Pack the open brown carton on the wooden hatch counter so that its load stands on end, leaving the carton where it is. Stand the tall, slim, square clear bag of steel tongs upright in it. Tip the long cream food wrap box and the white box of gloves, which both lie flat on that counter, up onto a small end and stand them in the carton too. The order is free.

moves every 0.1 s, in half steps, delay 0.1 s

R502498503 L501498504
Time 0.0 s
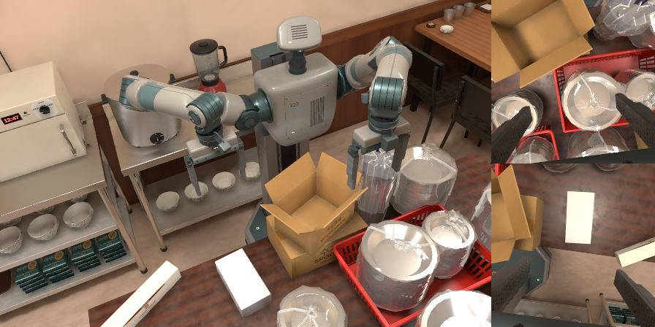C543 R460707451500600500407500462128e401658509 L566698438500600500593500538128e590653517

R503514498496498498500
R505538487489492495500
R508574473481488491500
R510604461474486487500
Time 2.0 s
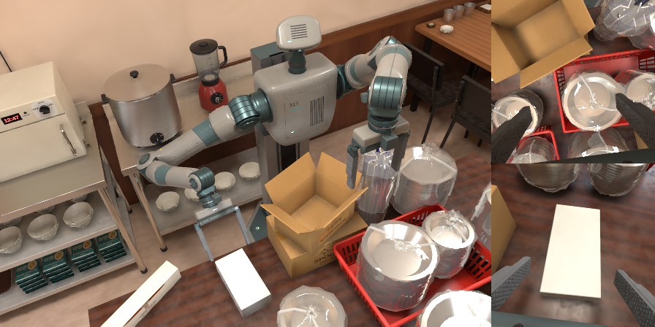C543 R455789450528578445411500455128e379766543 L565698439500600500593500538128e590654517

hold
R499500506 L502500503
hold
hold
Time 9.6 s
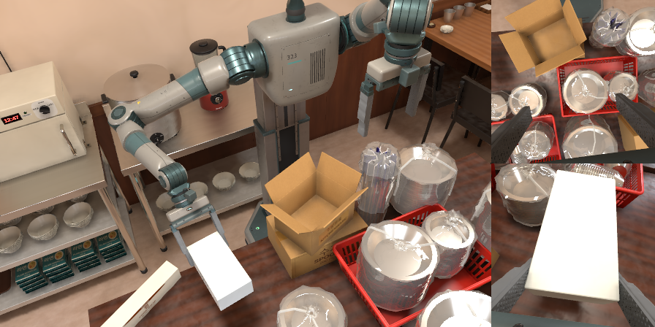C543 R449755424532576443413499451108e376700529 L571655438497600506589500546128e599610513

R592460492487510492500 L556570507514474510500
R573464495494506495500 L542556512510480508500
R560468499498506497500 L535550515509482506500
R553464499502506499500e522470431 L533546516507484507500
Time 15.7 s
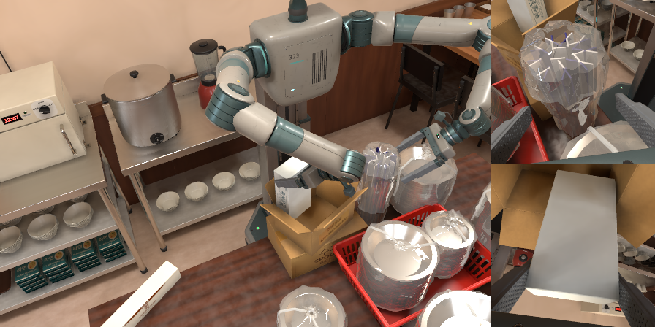C543 R512724473447562558426500433108e475640453 L604746495424565502503500600128e688669566

R494572502
R497554502
R497538502
R500522503
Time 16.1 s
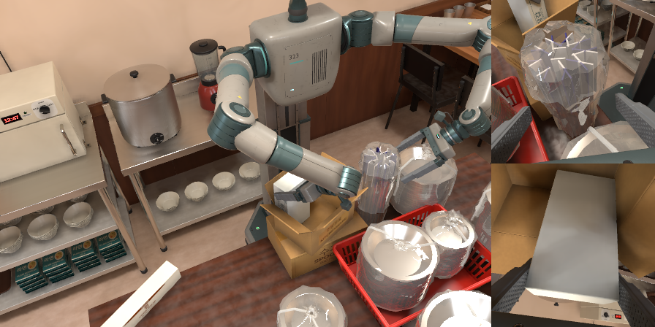C543 R511738473447562558426500433108e475652451 L604746495424565502503500600128e688669566

hold
hold
hold
R498498501500500500500
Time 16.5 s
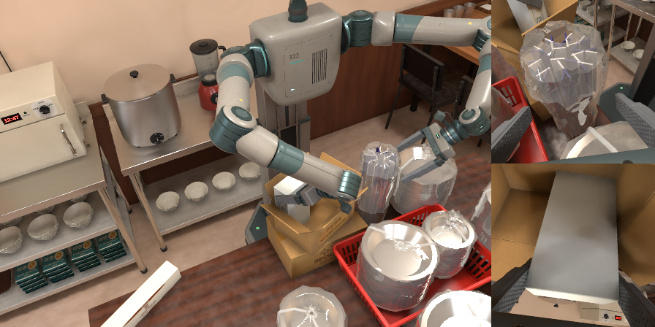C543 R511740473447562558426500433108e475654450 L604746495424565502503500600128e688669566

hold
hold
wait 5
R498498501500500500513
hold
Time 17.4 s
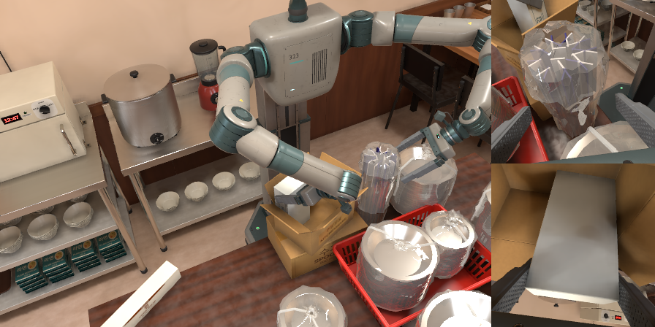C543 R511740473447562558426500433108e475654450 L604746495424565502503500600128e688669566

hold
R497500502
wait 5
R496498501
R494500502499500498500
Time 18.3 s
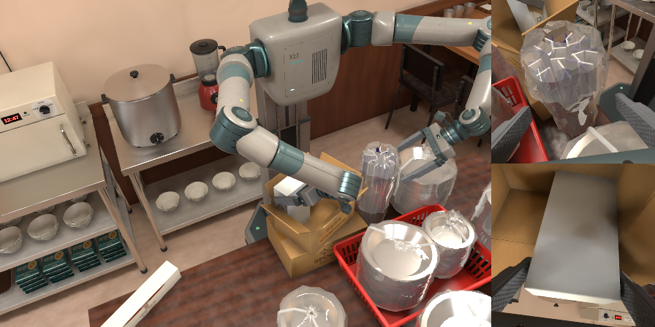C543 R511740473447562558426500433121e475654450 L604746495424565502503500600128e688669566

hold
hold
hold
R502476496
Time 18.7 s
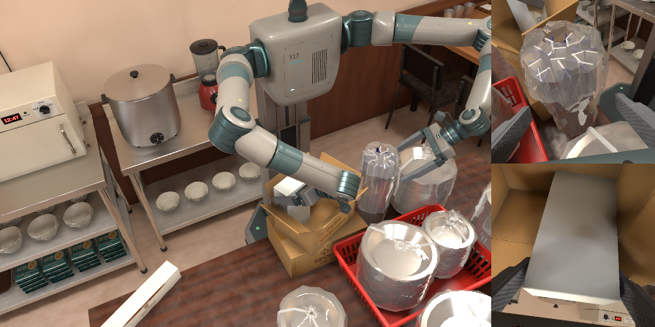C543 R510740473447562558426500433121e475654450 L604746495424565502503500600128e688669566

R508450490
R516416481e509454509
R518392473499500498500e508442511
R498388460493500493500e482432515
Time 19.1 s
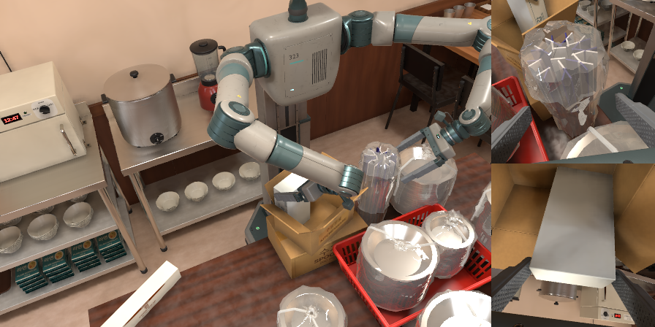C543 R512732470448562558426500433121e474650451 L604746495424565502503500600128e688669566

R471402445484498484500e442432519
R433436432475500478500e398444522 L497498502
R407472423470502472500e365464527
R392506422468506471500e350488530
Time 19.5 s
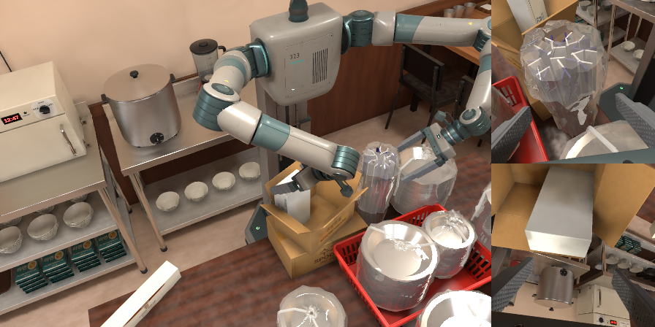C543 R507717461454572551426500433121e466639454 L604746495424565502503500600128e688669566

R387528423468510471500e348506534
R391548428470516475500e357520537
R396560432471520476475e364544537
R401572435473524482500e378562535
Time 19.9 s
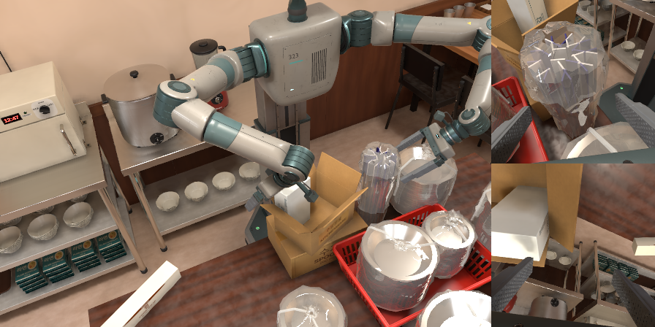C543 R489722449469586540422501438121e441638460 L603746495424565502503500600128e688669566

R404582440475528486500e385584534
R408592445479532488500e404580533
R408596450481536491500
R410598456483538493500
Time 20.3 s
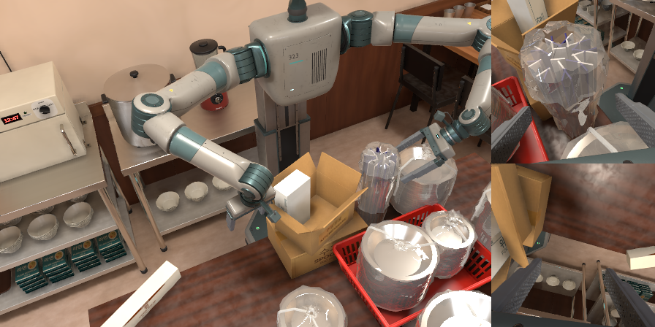C543 R472738438484594531411501454096e418652468 L604746495424566502503500600128e688669566

R411600460484540494500
R408600467485542496500e439568535
R405600469485544496500e443560537
R401596474486546498500e446552541
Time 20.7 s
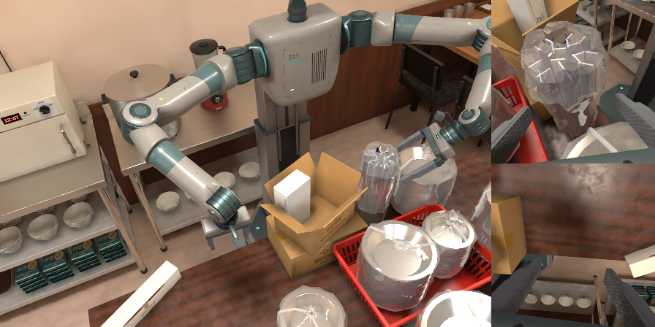C543 R457755431494596526403500476096e407662474 L604746495424566502503500600128e688669566

R396594478484546499500
R394588484486546500500
R390584487486548500500
R387578492486548500500
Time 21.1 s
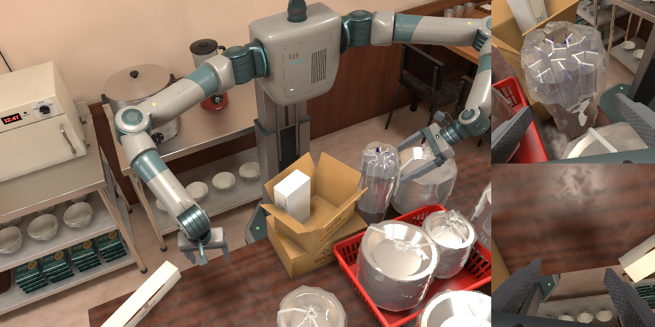C543 R439770428501598520400500502096e399669481 L603746495425566502503500600128e688669566

R383572497485548503500
R378566500485548503500
R374560505485546503500
R369554509486546505500
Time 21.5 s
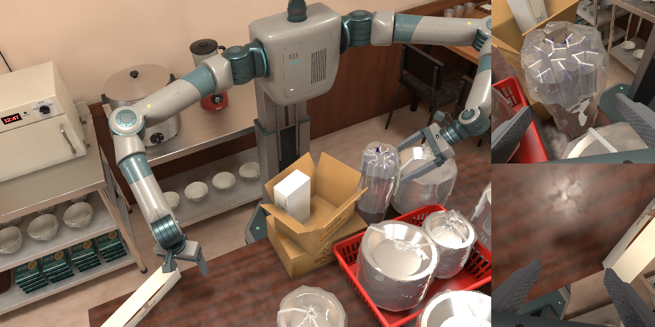C543 R420782428504599512404500529096e391673490 L603746495425566502503500600128e688669565

R367548513485546506500
R368542514486544508500
R377534516486540508500
R398524515489532508500
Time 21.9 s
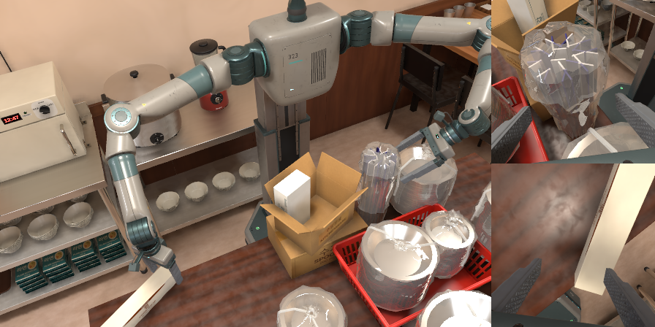C543 R401789429503600505413500550096e387675496 L603746495425566502503500600128e688669565

R423516512492524506500
R455508509495514503500
hold
hold
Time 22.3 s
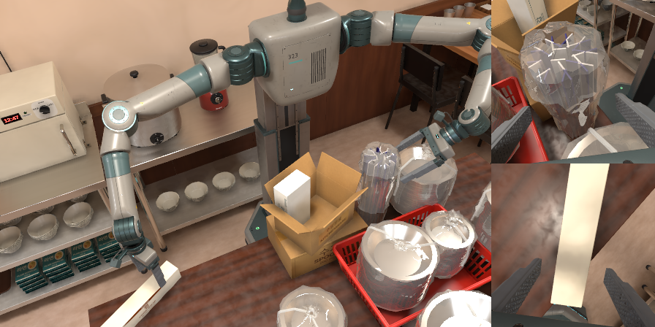C543 R389793431501600500421500561096e384676501 L603746495425566502503500600128e687669565

hold
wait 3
R502496503
R505496504
hold
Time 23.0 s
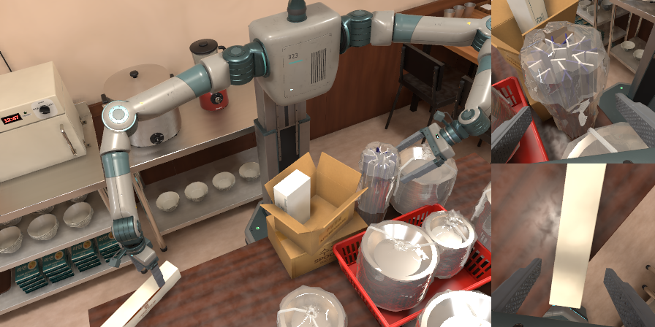C543 R388793431500600500421500561096e384676501 L603746495425566502503500600128e687669565

hold
R501496502
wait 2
R504518502
R505542504500502500500
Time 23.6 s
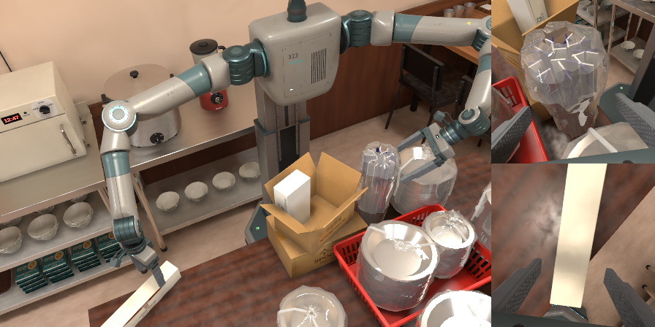C543 R389792431500600500421500561096e384676501 L603746495425566502503500600128e688669565

R505568504
R502580503
R501578502
R501568502498500501500
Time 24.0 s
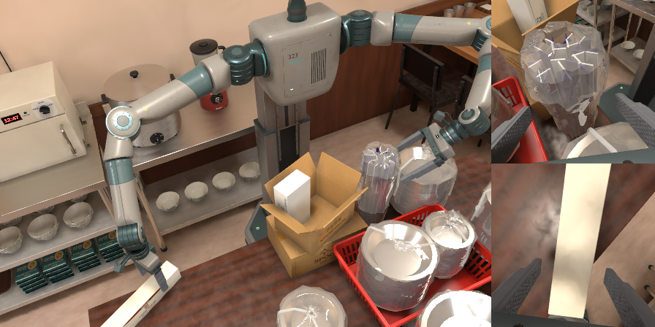C543 R389802431500600500421500562096e387679496 L603746495425566502503500600128e687669565

R502552503
R502538503
hold
R501508502
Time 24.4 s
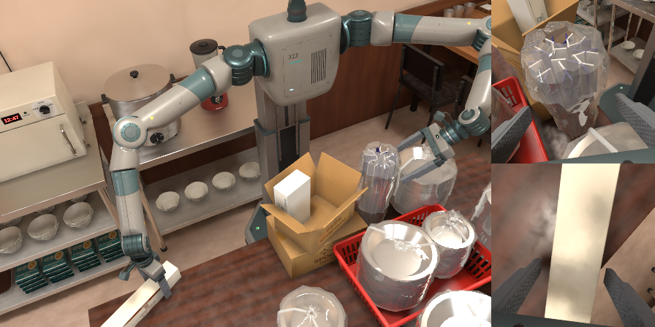C543 R389812432500600500421500562096e391684492 L603746495425566502503500600128e688669565

hold
hold
hold
R500496503500500500460
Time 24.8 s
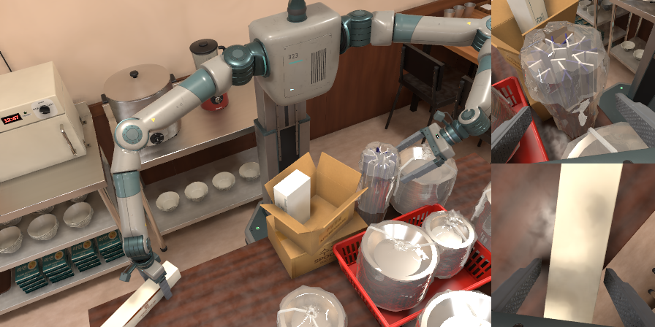C543 R389814431500600500421500562096e392685491 L603746495425566502503500600128e688669565

R500496503500500500460
R500496503500500500460
R501498502500500500460
R501498502500500500490
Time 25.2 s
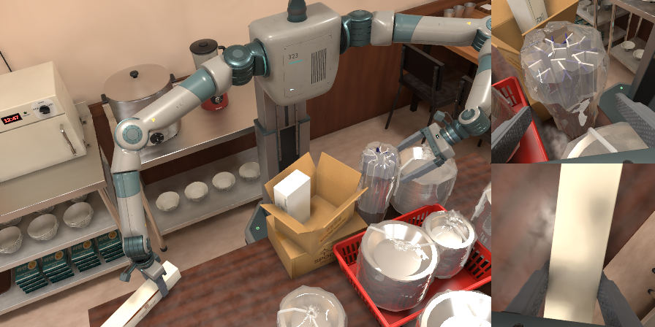C543 R389814431500600500421500562060e392685491 L603746495425566502503500600128e688669565

R501498502500500500490
R501498502500500500490
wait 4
R504470502
R510440503502502499500
R528404502507504495500
R549378504511504492500
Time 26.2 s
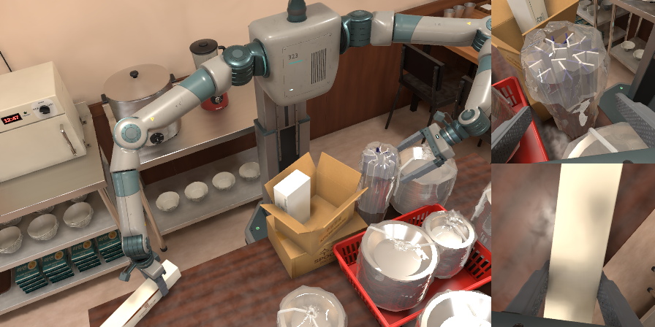C543 R390809431501600501422500562060e389681494 L603746495425566502503500600128e688669565

R571368504515504487500
R583366503518506485500
R590370500520506483500
R592372499522506482500
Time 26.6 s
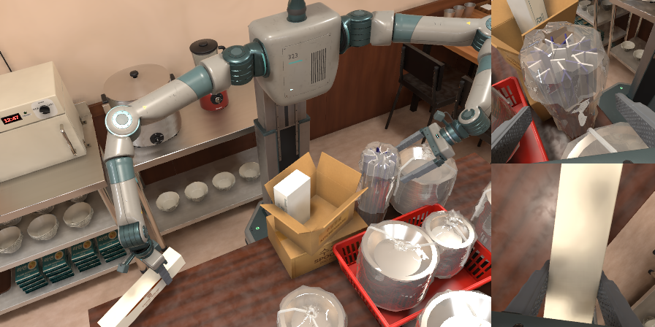C543 R399791432507599509423500564060e387677497 L603746495424566502503500600128e688669566

R595372497522506482500
R598372497521508481500
R600372496519508482500
R599372494519508482500
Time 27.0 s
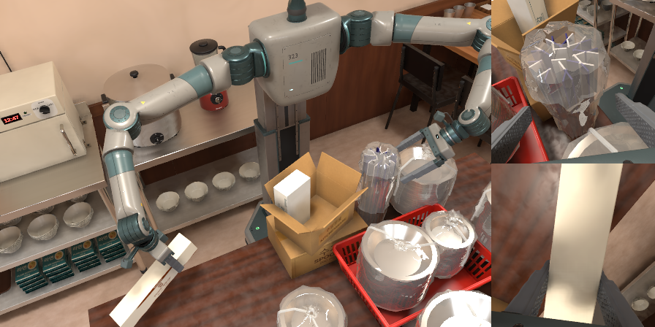C543 R414771431518596521426500568060e388674495 L603746495425566502503500600128e688669565

R599372491519506482500
R598372487517506483500e533474457 Le501502494
R597372485517508483500e539472455
R597372485516508484500e539472455
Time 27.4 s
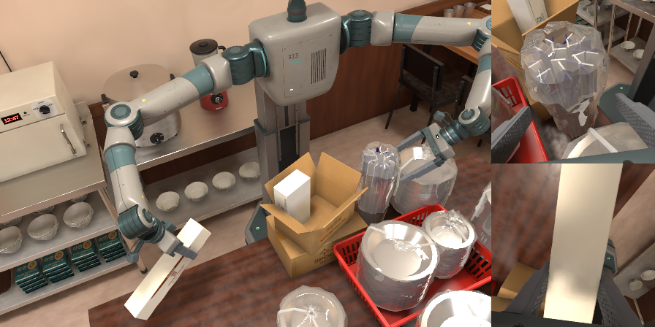C543 R432749428531590531430499571060e392669488 L603746495425566502503500600128e688669565

R596374487515508482500e539472458
R596372487515508482500e542472456
R598372487515506482500e547470455
R600374489516506481500e549470456
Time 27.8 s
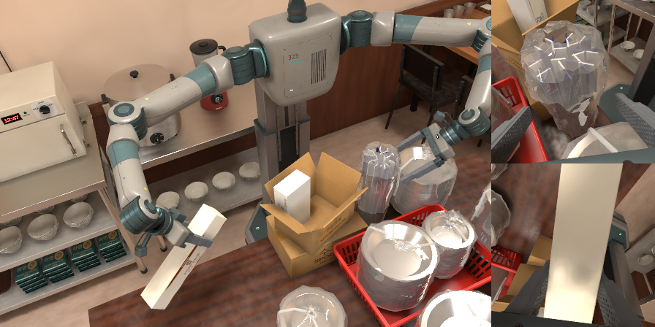C543 R446731426540584537433499574060e397666484 L603746495425566502503500600128e688669566

R601378495516506481500e549470456
R605378500517506479500
R608380507518506477500
R610384513520504476500
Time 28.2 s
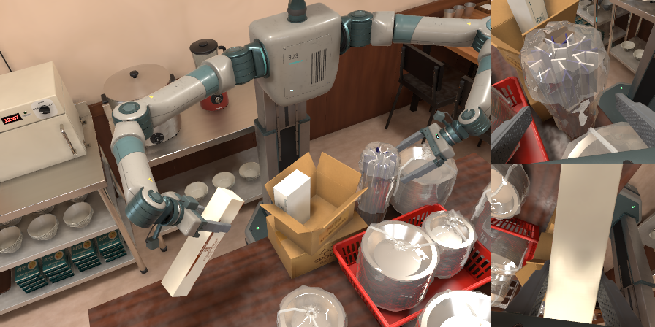C543 R464709424552573543436499577060e405660476 L603746495425566502503500600128e688669566

R615388524520502473500
R619394531522502472500
R622400541524502468500e529490479
R624408552526500467500
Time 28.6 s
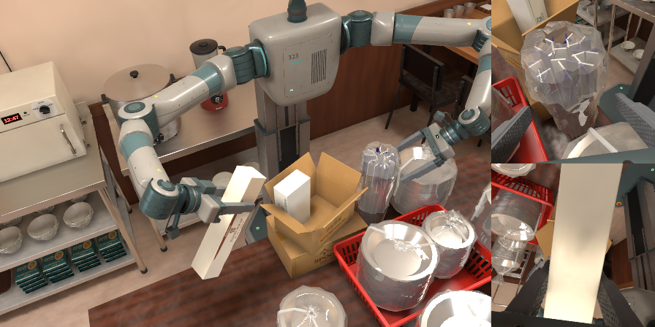C543 R483692427563559551438499578060e410659472 L603746495425566502503500600128e688669566

R624416562527498466500
R624424572529498465500
R622432580531496464500
R619440585531496464500e515524487
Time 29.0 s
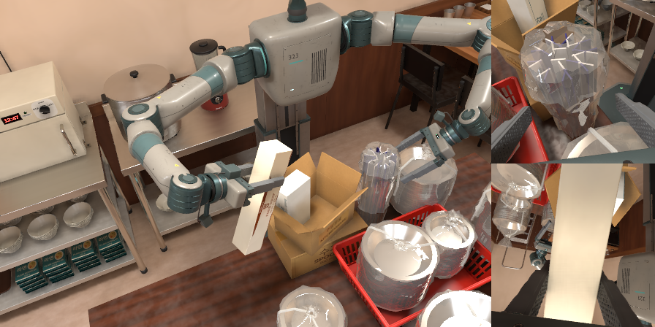C543 R504678436572537559437500577060e413661470 L603746495425566502503500600128e688669566

R614450589532494465500e520530483
R605458587530494467500e522532482
R585470575526496472500e521530485
R563478558519496479500
